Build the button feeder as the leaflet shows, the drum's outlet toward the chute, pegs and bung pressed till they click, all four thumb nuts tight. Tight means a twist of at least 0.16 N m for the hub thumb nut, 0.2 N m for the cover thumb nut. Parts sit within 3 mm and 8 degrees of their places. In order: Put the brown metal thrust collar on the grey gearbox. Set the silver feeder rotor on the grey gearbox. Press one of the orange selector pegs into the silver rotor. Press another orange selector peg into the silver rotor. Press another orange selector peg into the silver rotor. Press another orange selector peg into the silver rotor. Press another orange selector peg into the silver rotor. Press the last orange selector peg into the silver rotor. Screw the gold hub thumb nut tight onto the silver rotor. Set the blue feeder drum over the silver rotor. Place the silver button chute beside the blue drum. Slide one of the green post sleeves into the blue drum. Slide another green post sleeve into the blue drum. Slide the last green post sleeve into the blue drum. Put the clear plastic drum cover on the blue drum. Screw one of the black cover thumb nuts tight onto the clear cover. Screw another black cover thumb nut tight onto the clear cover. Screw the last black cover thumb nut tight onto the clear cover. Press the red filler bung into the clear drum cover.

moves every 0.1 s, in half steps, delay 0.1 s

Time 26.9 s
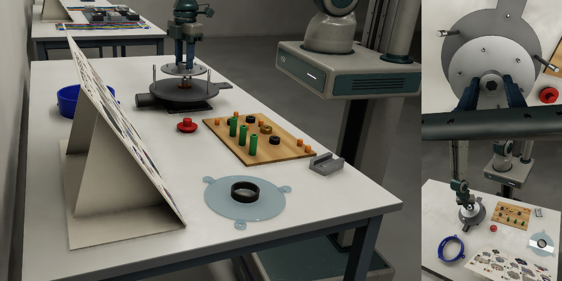C525 R482581550499600500569500427037e532450561

R504508503502500500500
R502508502
R502506500
R500504500
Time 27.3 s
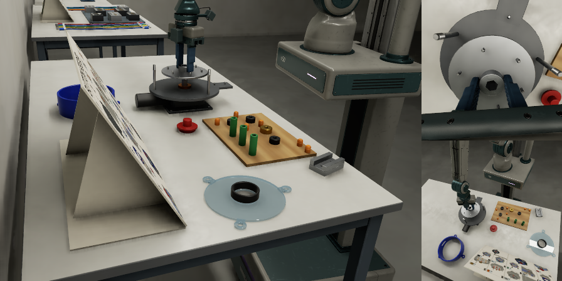C525 R482583550499600501569501427037e531451560

R500504500
R500506500
R502508500
R502510500
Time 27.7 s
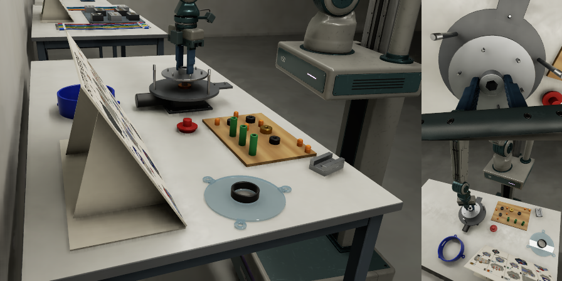C525 R482584550499600501569501427037e530452560

R500510500
R500510500
R500508500
R500508500
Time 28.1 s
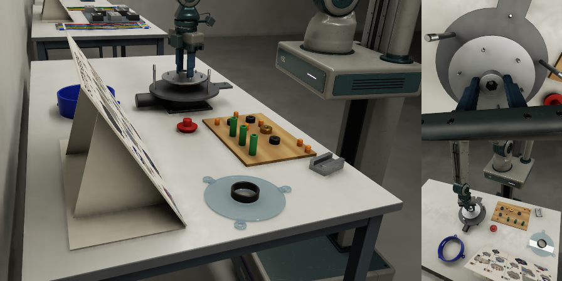C525 R482587550499600501569501427037e528454560

R500510500
R500510500
R500510500
R500510500
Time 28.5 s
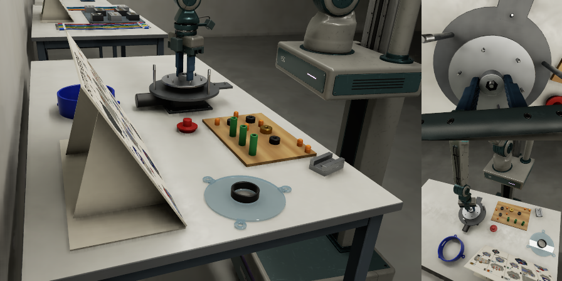C525 R482589550499600501569501427037e526455560

R500510500
R500508500
R500506500
R500504500
